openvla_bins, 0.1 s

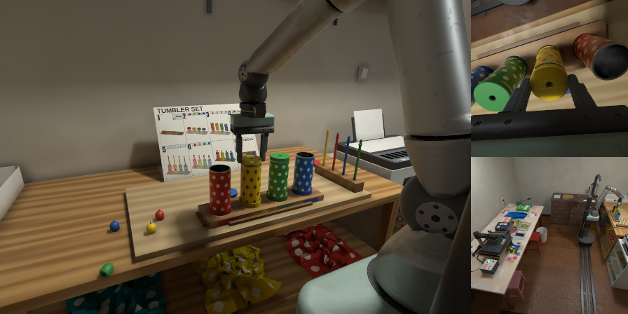R 44 1 729, -1 94 33, -97 7 -22, 56. Base. Camera 419, 1 -95 -33

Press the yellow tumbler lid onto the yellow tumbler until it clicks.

128 132 129 128 128 128 108 128 128 128
